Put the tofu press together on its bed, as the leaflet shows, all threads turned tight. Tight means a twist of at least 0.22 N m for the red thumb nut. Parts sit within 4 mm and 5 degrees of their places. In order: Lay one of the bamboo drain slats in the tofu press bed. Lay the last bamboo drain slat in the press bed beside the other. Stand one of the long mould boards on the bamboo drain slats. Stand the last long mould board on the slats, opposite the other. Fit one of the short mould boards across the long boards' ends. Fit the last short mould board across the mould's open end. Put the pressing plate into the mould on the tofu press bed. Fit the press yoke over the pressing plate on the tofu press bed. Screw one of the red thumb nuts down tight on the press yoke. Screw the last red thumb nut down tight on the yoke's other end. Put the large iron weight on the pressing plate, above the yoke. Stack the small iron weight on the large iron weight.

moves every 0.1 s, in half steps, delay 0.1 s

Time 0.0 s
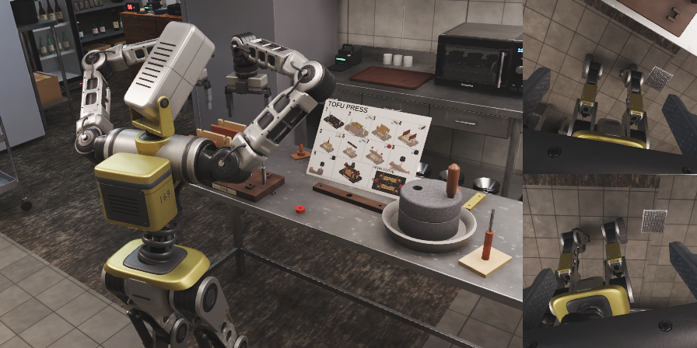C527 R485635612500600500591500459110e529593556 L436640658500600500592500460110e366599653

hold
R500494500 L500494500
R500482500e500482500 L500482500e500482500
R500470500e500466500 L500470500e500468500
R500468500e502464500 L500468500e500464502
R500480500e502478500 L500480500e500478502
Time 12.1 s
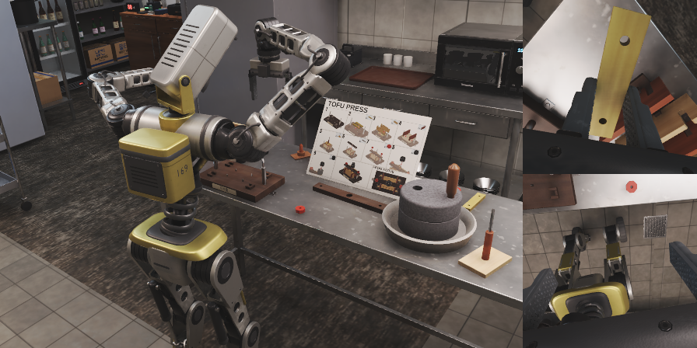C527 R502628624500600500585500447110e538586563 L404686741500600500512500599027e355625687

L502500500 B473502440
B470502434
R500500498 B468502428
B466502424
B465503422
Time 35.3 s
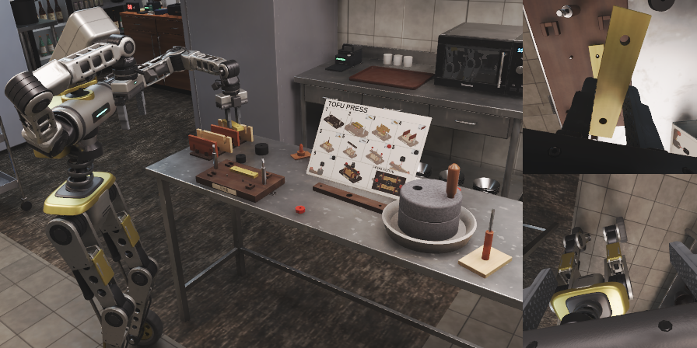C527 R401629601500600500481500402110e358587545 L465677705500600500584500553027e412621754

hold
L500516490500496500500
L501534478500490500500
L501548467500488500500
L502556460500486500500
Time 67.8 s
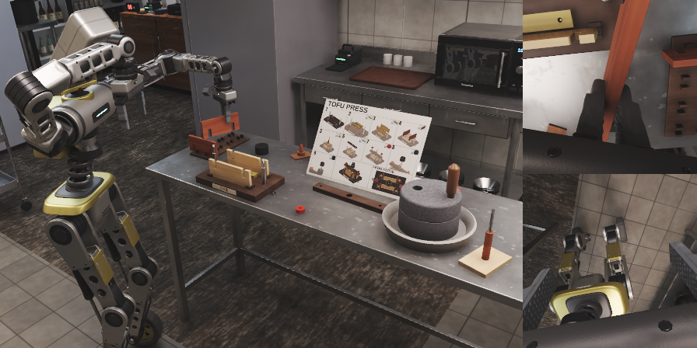C527 R401628601500600499481499402110e358587545 L457678719500600500441500581011e401627765

L505510448500474500500
L505518444500478500500
L505526446500482502500
L503532458500486500500
L502536472498486500500
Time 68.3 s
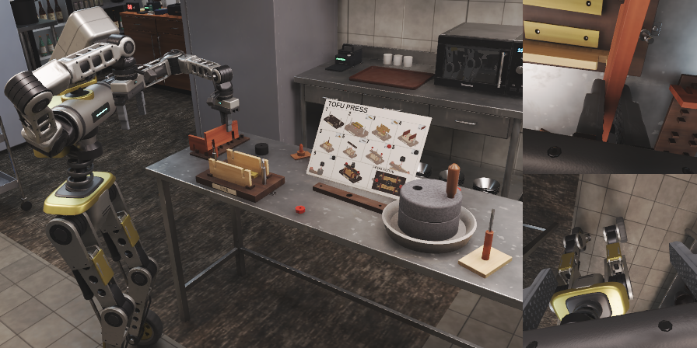C527 R401629601500600500481500402110e358586545 L458683706500600500426500568011e409626758

L501534486498488500500
L501526496500490500500
L498514500
L498504500
hold
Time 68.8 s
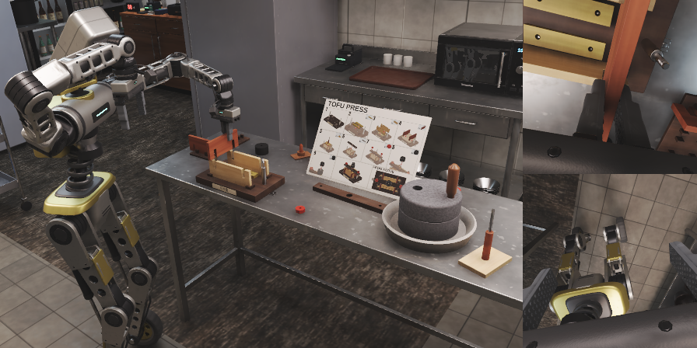C527 R401628601500600500481500402110e358586545 L458689704500600500422500562011e410628757

hold
L500500500
L500504500
L500508500
L502512502
L502512502
L500512500
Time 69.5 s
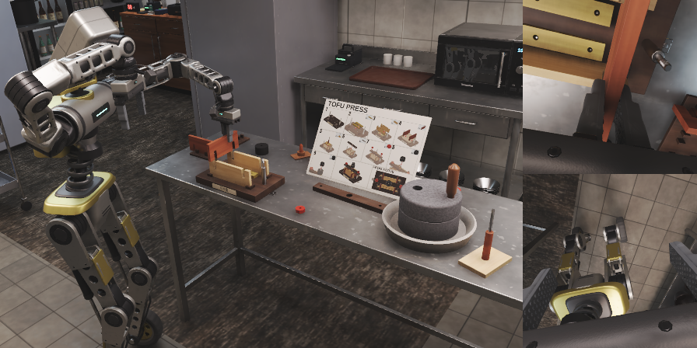C527 R401628601500600500481500402110e358586545 L458692704500600500422500562011e411629757

L500510500
L500510500
L500510500
L500510500
L500510500
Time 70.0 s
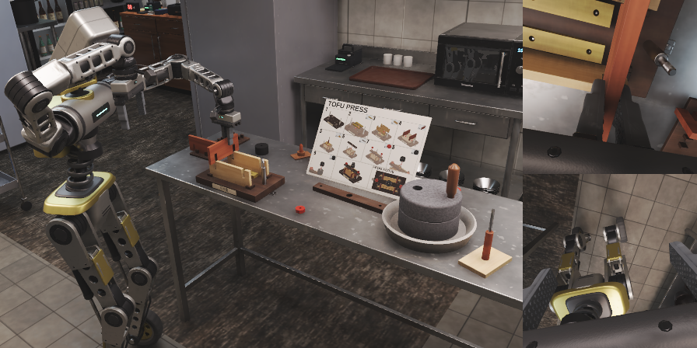C527 R401628601500600500481500402110e358586545 L458695704500600500422500562011e411630757

L500512500
L500512500
L500510500
L500510500
L500512500
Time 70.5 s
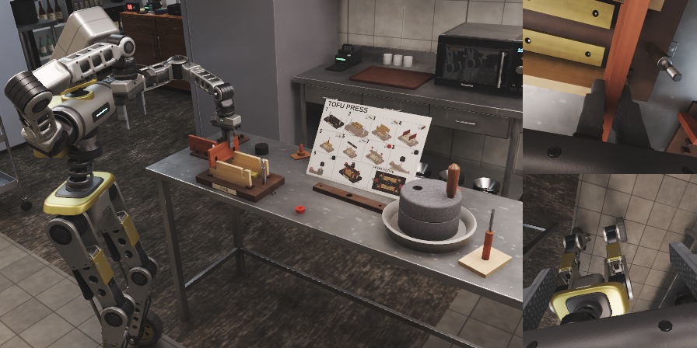C527 R401628601500600500481500402110e358586545 L458698704500600500422500562011e411631757

L500512500
L500510500
L498510500
L498512500
L500512500
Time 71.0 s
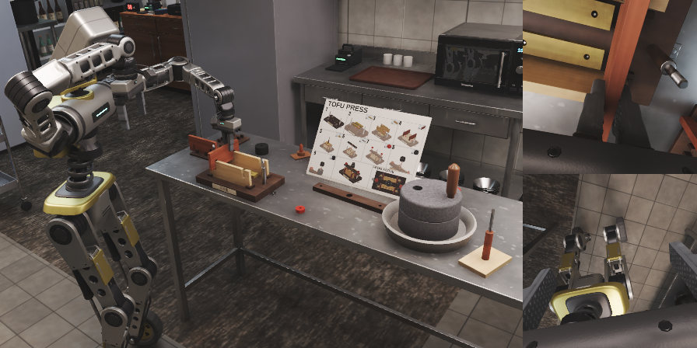C527 R401628601500600500481500402110e358586545 L458701704500600500422500562011e411632757

L500510500
L500510500
L500510500
L500512500e503496496
L500512500
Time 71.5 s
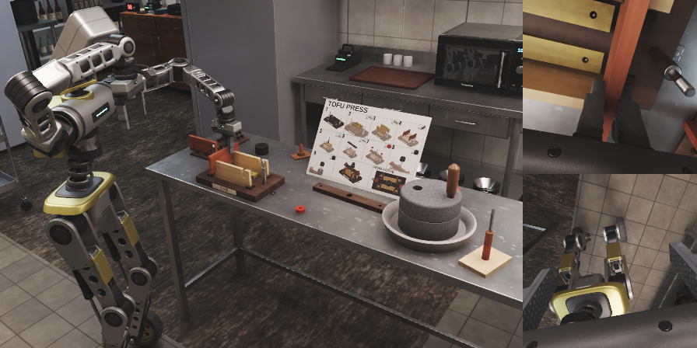C527 R401629601500600500481500402110e358586545 L458704704500600500422500562011e412633756

L500510498
L500510500
L500510500
L500510500
L500512500
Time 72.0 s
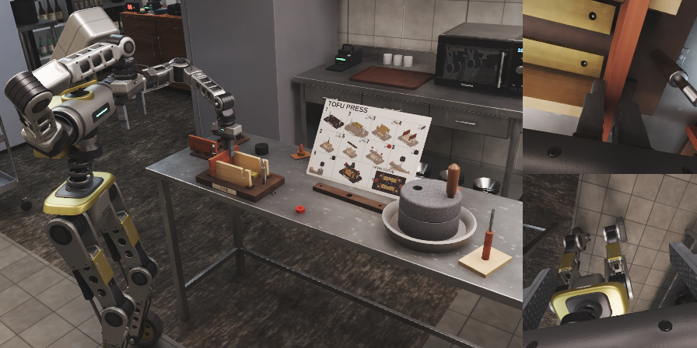C527 R401628601500600500481500402110e358586545 L458707704500600500422500562011e412633756

L500512500
L500510500
L500510500
L500508500
hold
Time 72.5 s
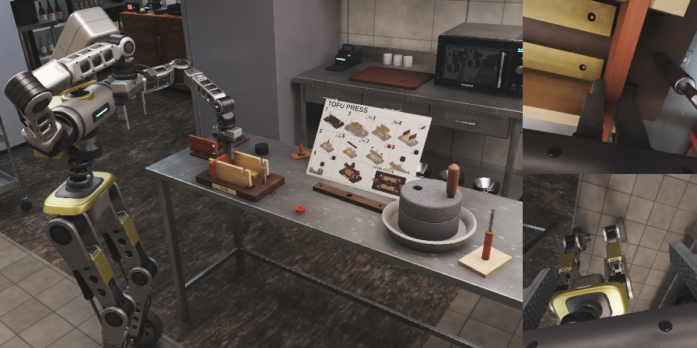C527 R401628601500600500481500402110e358586545 L458710704500600500422500562011e413634756

hold
L500500500
hold
hold
hold
L500500500500500500527
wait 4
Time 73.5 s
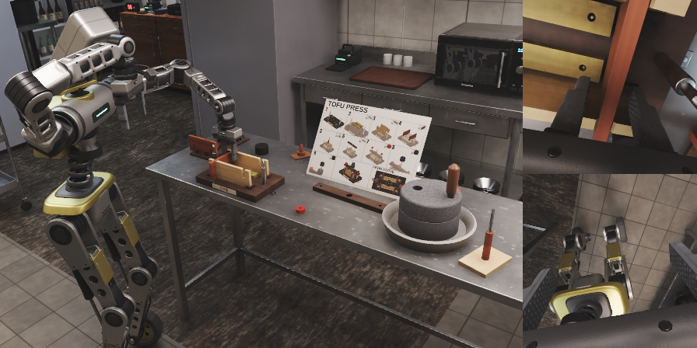C527 R401628601500600500481500402110e358586545 L458710704500600500422500562038e413634756

hold
L500496500
L500480500
L500460500
L496444507
L493442515500502500500
L490462516500514500500
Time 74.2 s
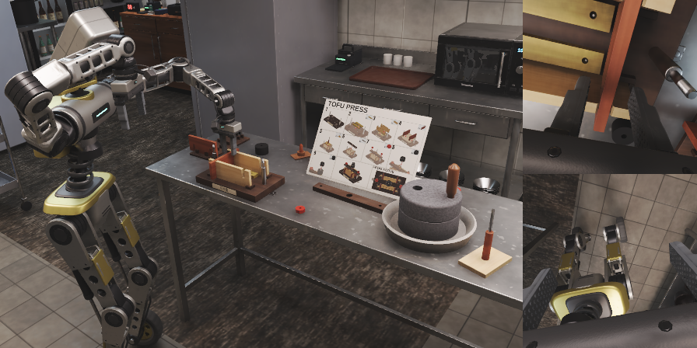C527 R401629601500600500481500402110e358586545 L458700705500600500422500562038e410631758

L490486518500528500500
L489500524500536500500
L483502533500536500500
L481502535500536500500
L481502535500536500500
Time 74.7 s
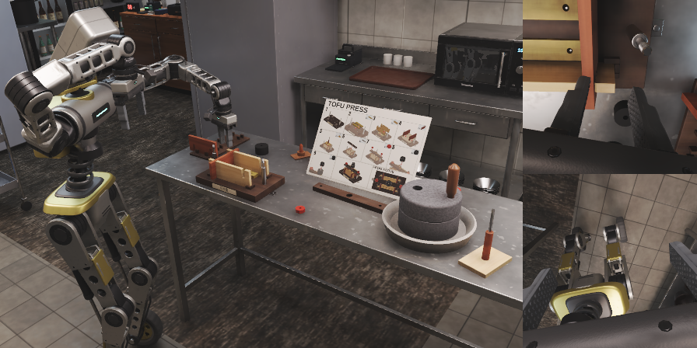C527 R401629601500600500481500402110e358586545 L454697712500600500442500581038e404632764

L481502535500536500500
L480502537502534500500
L481502535502534500500
L483502535500536500500
L483502535500536500500
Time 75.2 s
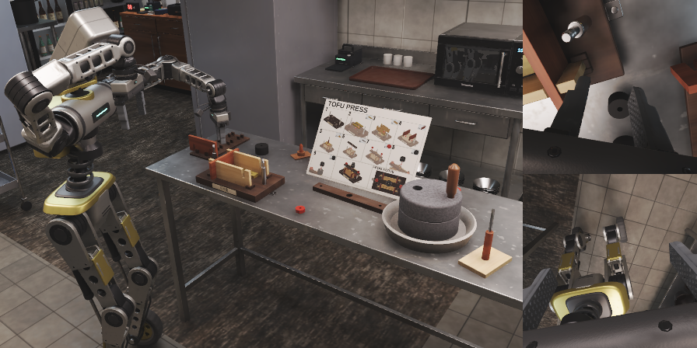C527 R401628601500600500481500402110e358587545 L449698721500600500472500596038e395633770

L481502535500536500500
L481502535500536500500
L481502535500536502500
L483502535500536502500
L483502535500534500500
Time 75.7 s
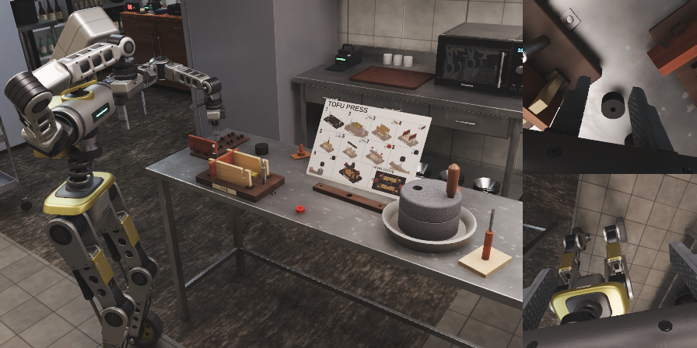C527 R401628601500600500481500402110e357587545 L444698731500600500506500600038e386635774

L480502537500534498500
L481502535500536500500
L481502535500536500500
L483502535500536500500
L483502535500536500500
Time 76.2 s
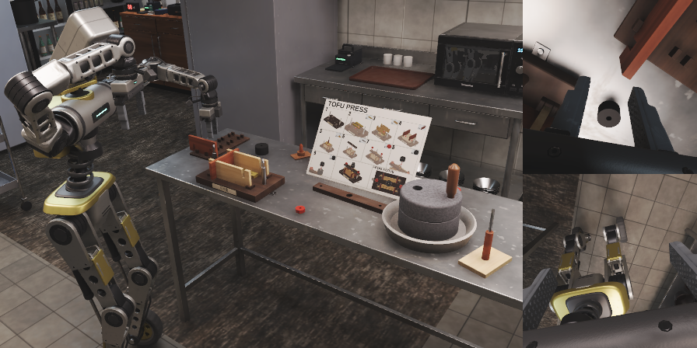C527 R401629601500600500481500402110e358587545 L439699741500600500538500592038e376637778

L483502535500534500500
L483502531502530500500
L487502524502526500500
L491500512500514500500
L497500505
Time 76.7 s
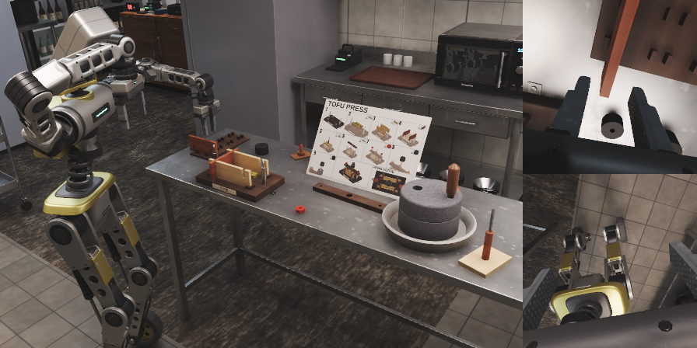C527 R401628601500600500481500402110e358586545 L435699749500600500562500578038e370637779

L500500500500500500500
hold
hold
hold
L495514505
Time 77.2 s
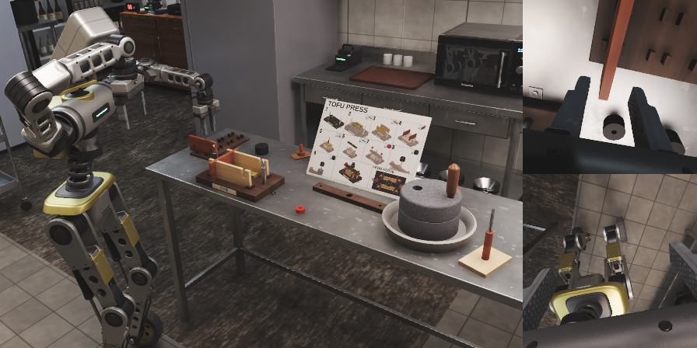C527 R401628601500600500481500402110e358586545 L435699749500600500563500578038e370637779

L488528508
L488534510
L488536508
L493532507
L495528503e498506498
